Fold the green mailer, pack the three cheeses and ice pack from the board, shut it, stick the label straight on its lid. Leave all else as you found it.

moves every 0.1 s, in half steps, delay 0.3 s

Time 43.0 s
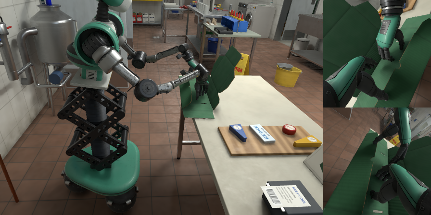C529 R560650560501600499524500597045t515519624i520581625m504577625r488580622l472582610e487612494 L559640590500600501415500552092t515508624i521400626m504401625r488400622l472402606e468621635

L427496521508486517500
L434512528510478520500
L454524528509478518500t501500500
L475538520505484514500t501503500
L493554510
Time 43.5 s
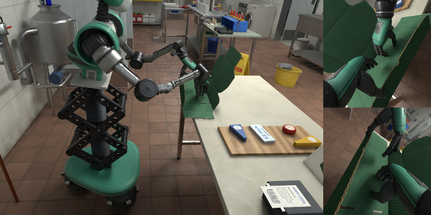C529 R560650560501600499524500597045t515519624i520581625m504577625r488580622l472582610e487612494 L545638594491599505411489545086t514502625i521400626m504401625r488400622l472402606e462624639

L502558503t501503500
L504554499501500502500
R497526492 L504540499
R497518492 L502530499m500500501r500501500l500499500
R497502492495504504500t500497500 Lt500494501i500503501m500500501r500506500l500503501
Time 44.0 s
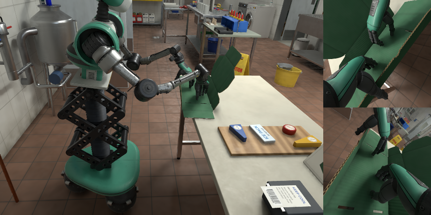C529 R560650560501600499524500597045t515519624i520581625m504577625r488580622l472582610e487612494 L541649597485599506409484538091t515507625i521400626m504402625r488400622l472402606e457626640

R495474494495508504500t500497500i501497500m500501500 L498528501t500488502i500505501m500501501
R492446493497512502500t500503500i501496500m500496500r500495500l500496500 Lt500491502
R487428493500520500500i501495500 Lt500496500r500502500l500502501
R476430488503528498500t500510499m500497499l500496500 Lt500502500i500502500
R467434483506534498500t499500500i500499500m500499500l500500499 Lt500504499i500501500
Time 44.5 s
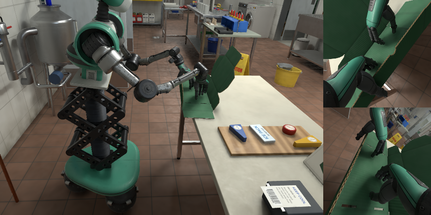C529 R558644559500600498529502596048t515516624i521579625m504578625r488579622l472581610e486612491 L542649596488599505408487538078t515498626i521403626m504406625r488406622l472405607e456627641

R460442478508536497500t500507499i500496499m500497499l500499500 Lt500504499r500501500
R458454475508538497500t500497501i500499500m500499501 Lt500503499i500500499m501498501
R454472470508540497500 L497526502
R448488462508538497500 Li500501500m501499501r500501500l500501500
R445500452509538495500 Lr500502500l500501501
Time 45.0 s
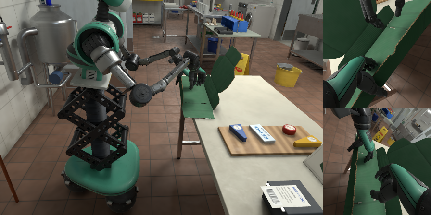C529 R549628554503600502556496583035t515523624i521573625m504573625r488575622l472577609e479614481 L542649596489599505408488538082t515501626i521403626m503406625r488408622l472406607e456627641

R442506444508538494500 Lm500499501
R449516443507536492500e414518450
R465534454505530494500
R480560465504526495500
R492584476502522496500 Lt500501499
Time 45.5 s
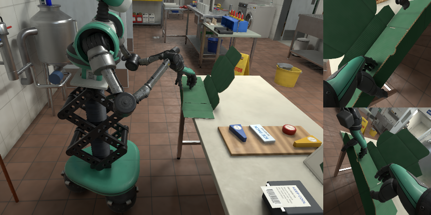C529 R534627542511599508580486558040t515519625i521574625m504574626r488575622l472577609e460619466 L542649596489599505408488538083t515503625i521403625m504406624r488409622l472407608e456627641

R497582482502516499500
R500548493
R503516498500502500500 Lt499499500i500502500m501500501l500501500
Lr500501500
hold
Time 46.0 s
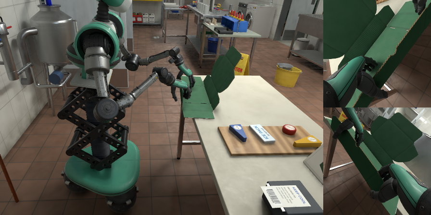C529 R531643535516598508588482543040t515519625i521574625m504574626r488575622l472577609e445623463 L542649596489599505408488538084t516504624i521403625m503406624r488409622l472407608e456627641

Lt500499500m500500501
hold
R507502502
hold
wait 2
R540502489
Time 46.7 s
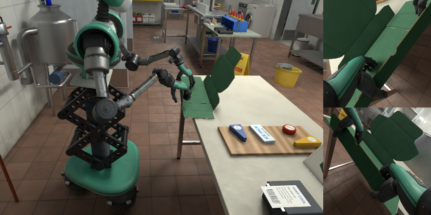C529 R532643536516598508588482543040t515519625i521574625m504574626r488575622l472577609e445623463 L542649596489599505408488538083t515502624i521403625m504406624r488410622l472408608e456627641

R576502484
R596500500500498500500
R589500527500496500500
R572500558500490500500 Lt500502500i500498501m500495501r500490500l500492497
R549502583498484501500t499503499
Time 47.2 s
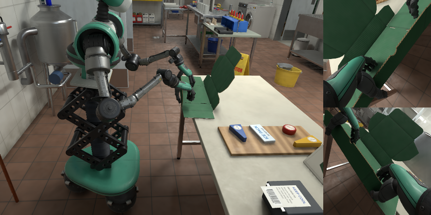C529 R541643534516598508588482544041t516518625i521574625m504574626r488575622l472577609e453623466 L542649596489599505408487538083t515502624i521403625m504406624r488410622l472408608e456627641

R520502595496478505500
R497504591493478510500t500504499
R474506571493480510500 Lt500497500i500504499m500503500r500511500l500509504
R462506549493482508500
R472504526496490505500t501501500 Lm500502501
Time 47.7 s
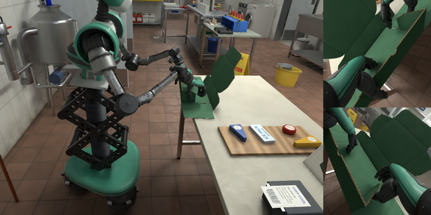C529 R553643552512599508582486555041t514519624i521574625m504574626r488575622l472577609e470623481 L542649596489599505408487538086t515504624i521402626m504405625r488401622l472401605e456627641

R490502510
hold
R503502498t502499501
R510500493500502500500
R521500481502506496500
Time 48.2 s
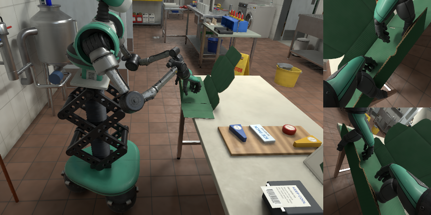C529 R547644560506600505577493564038t514521624i521574625m504574626r488575622l472577609e471623484 L542650596489599505408488538082t515502624i521403624m503406624r488412622l472410609e456627641

R532500453505518491500t501499500
R536500422509526488500t500499500
R527498404507526490500t500498500
R516500399505520494500t499499500
R517504394504510499500
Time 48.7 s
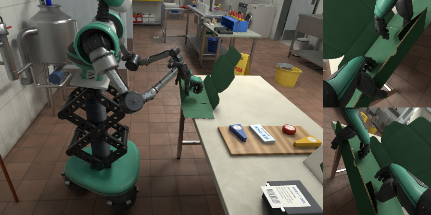C529 R551643554510599507581488557039t516520625i521574625m504574626r488575622l472577609e468623479 L542650596489599505408488538082t515502624i521403624m504406624r488412622l472410609e456627641

R527506388504502502500
R541506390508498504500
R551508400509498505500
R561506425510498507500
R571506455510498507500
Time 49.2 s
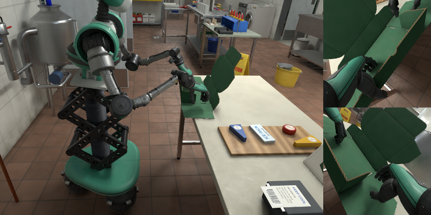C529 R557644526514598510587482547040t515519625i521574625m504574626r488575622l472577610e460619465 L542649596489599505408487538082t515502624i521403624m503406624r488412622l472410609e456627641

R590504486512498506500
R599504510512498506500
R568504546
R524504570500500500500
R464502561491502495500
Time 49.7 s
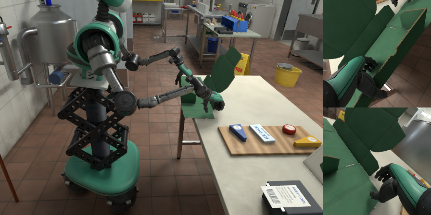C529 R575645513508597522587482547040t515519625i521574625m504574626r488575622l472577609e474614471 L542649596489599505408487538082t515502624i521403624m503406624r488412622l472410609e456627641

R421496541485504491500
R407492539484510492500
R422490553484516495500
R448490573486526495500
R472490588490534497500
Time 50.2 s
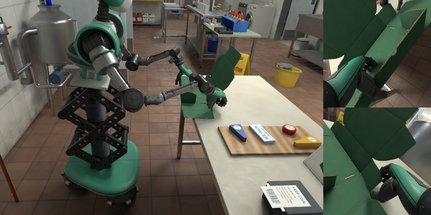C529 R571644525512598517587482546040t515519625i521575625m504574626r488575622l472577610e468618471 L542649596489599505408487538082t515502624i521404625m503407624r488412622l472410609e456627640

R492492587496532498500
R503492579498526501500t500498500i500503500m500502500r500502500l500502500
R488474560499514506500t500495500i500507500m500505500r500505500l500505500
R469444542497500510500t500498500i500504500m500502500r500502500l500502500
R466424518494484515500t500493500i500508500m500506500r500506500l500505500
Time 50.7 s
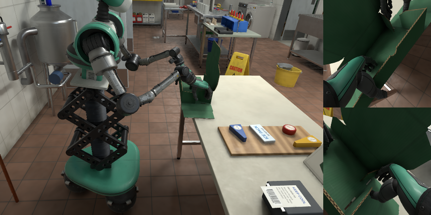C529 R561642543517598505595482525040t515519625i521574625m504574626r488575622l472577610e469624483 L542649596489599505408487538082t515502624i521403625m503407624r488412622l472410609e456627640

R474420500492474519500t500491500i500509500m500507500r500507500l501505500
R486434485493468518500t500492500i500506500r500506500
R490452480497466512500t500497500i500501500l500503500
R496474485499478508500
Rt500501500
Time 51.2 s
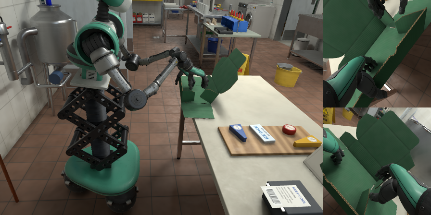C529 R553626549507600501594493533059t515510625i521585625m504583626r488583622l472585610e477619486 L542649596489599505408487538082t515502624i521403624m504406624r488412622l472410609e456627640

R503500500i500499500
hold
hold
R501504482502486499500t500497500i500503500m500503500r500503500l500503499
R498506464505472496500t500491500i500509500m500509500r500509500l501506498
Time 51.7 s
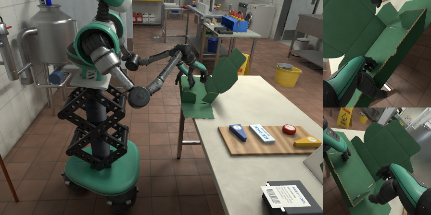C529 R552621547502600501589498545061t515509625i521584625m504584626r488585622l472587610e479617485 L542650596489599505408487538082t515502624i521403624m504406624r488412622l472410609e456627641

R497506447508466494500t500488500i500512500m500512500r500512500l501508497
R498508438511464491500
R499510430513464490500l500504499
R499514427514464489500
R499514427515468486500l499501500
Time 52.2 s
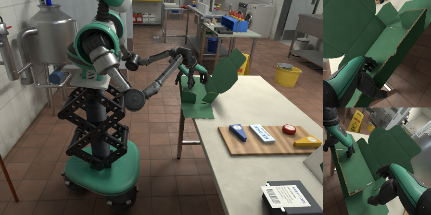C529 R551622537505600507577492563083t514498625i521596626m504596626r488596622l473595607e472617475 L542649596489599505408487538082t515502624i521403624m503406624r488412622l472410609e456627640

R499516430515472486500l499501500
R497518437515478486500
R495520448513482485500l500501500
R491524462513490485500
R485526474516498485500
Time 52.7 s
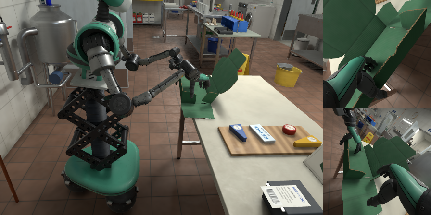C529 R550625520514596523555474579086t514496625i521597626m504597626r488597622l472597606e461618465 L542649596489599505408487538082t515502624i521403624m503407624r488412622l472410609e456627641

R470536480518506484500e423538514
R455546481519512483500
R439558484523518480500
R431562485524520479500
R426566486525522480500
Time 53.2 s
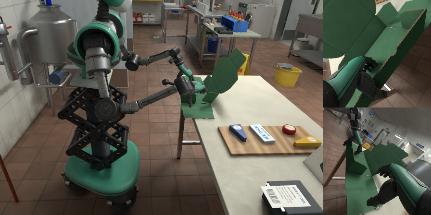C529 R544632513528588537549453574086t514496625i521597626m504597626r488597622l472598606e443626466 L542649596489599505408487538082t515502624i521403624m503407624r488412622l472410609e456627641

R425566487524524482500
R429564489521522484500
R437556493519520485500e410494564
R452544497516514488500e436486534
R466532498511510491500e457486516
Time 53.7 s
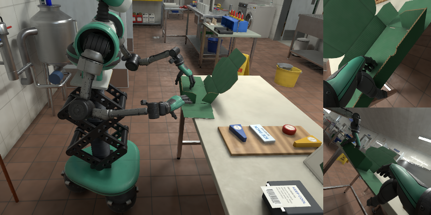C529 R526647509552572546551431551086t514496625i521597626m504597626r488597622l472598606e409632485 L542649596489599505408487538082t515502624i521403624m503406624r488412622l472410609e456627640

R484518499e479492506
R496508501503502500500e493496500
hold
hold
R504544502505498494500e512506499
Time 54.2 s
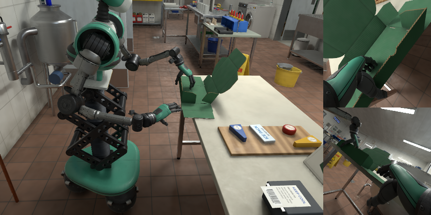C529 R518654508561564548550423540086t514496625i521597626m504597626r488597622l472598606e399630490 L542649596489599505408487538082t515502624i521403624m503406624r488412622l472410609e456627640

R502582503510498487500e524512499
R501590504512500486500e529512498
R505568504510502487500e531512494
R524540502e537512492
R545518503502500496500e547516492
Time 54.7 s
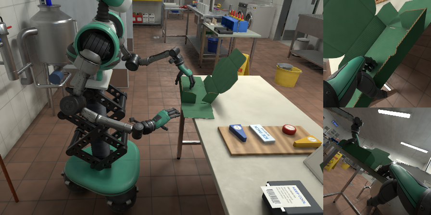C529 R518666509565556552544417535086t514496625i521597626m504597626r488597622l472598606e403631490 L542649596489599505408487538082t515502624i521403624m503407624r488412622l472410609e456627641

R564504504
R565500503500498500500
R548488501500496500500
R524474499502492499500
R512454499502482499500
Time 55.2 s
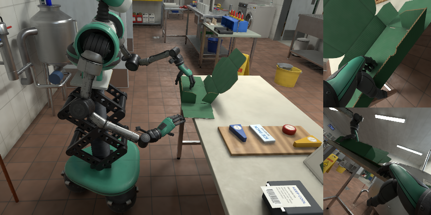C529 R529671509567551554540414532086t514496625i521597626m504597626r488597622l472598606e415635488 L542649596489599505408487538082t515502624i521403624m503406624r488412622l472410609e456627641

R508438497502474499500t500502500i500498500m500498499r500498500
R509440495498470501500t501505501m500500499l500498501
R510448497495466504500t501519501i500490501m500496500r500498500e540476437
R512456499490464507500t502534498i500482501m500492500
R513458500489464509500t501531497i500484500m500491500r500494500l501495502
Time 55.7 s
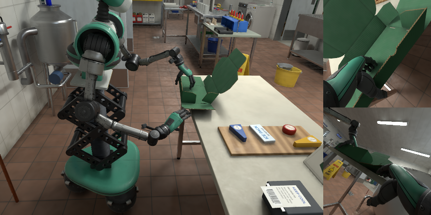C529 R532659509557550565533414538082t515498625i521595626m504595625r488596622l472597606e422633479 L542649596489599505408487538082t515502624i521403624m503406624r488412622l472410609e456627641

R514460505488464507500t502533490i500480497m500486498r500494500l501495502
R514462505486464505500t499478500i500509499m500501500r500495500
R515466506485464507500
R516466511485464507500m500509501
R517466515484468505500m500506500
